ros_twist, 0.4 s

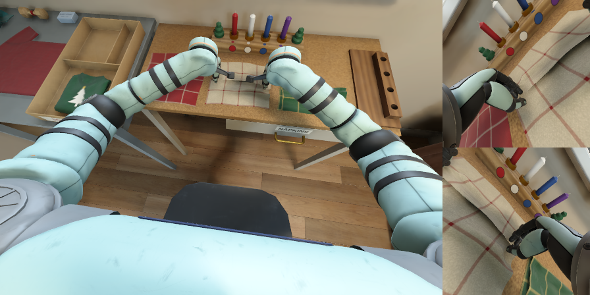R 592 -92 772, 0 0 -100, 100 -6 0, 7, tips 12 30 104, 19 49 105, 3 50 105. L 603 96 772, 0 0 -100, -100 0 0, 9, tips 13 -29 104, 17 -51 105, 4 -51 105. Base. Head 7 59. Camera 166 9 1259, 31 6 -95, 12 -99 -3

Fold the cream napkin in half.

right_twist: {linear: {x: -0.002, y: 0.000, z: 0.000}, angular: {x: 0.00, y: 0.00, z: 0.00}}
right_gripper: {position: 0.015}
right_thumb: {thumb_x: 0.002, thumb_y: -0.006, thumb_z: 0.001}
right_index: {index_x: -0.002, index_y: 0.004, index_z: 0.001}
right_middle: {middle_x: 0.000, middle_y: 0.000, middle_z: 0.000}
left_twist: {linear: {x: 0.000, y: 0.000, z: 0.000}, angular: {x: 0.00, y: 0.00, z: 0.00}}
left_gripper: {position: 0.013}
left_thumb: {thumb_x: -0.001, thumb_y: -0.005, thumb_z: 0.000}
left_index: {index_x: 0.001, index_y: 0.000, index_z: 0.003}
left_middle: {middle_x: -0.003, middle_y: 0.001, middle_z: 0.003}
cmd_vel: {linear: {x: 0.000, y: 0.000}, angular: {z: 0.000}}
head: {pan: 0.00, tilt: 0.00}
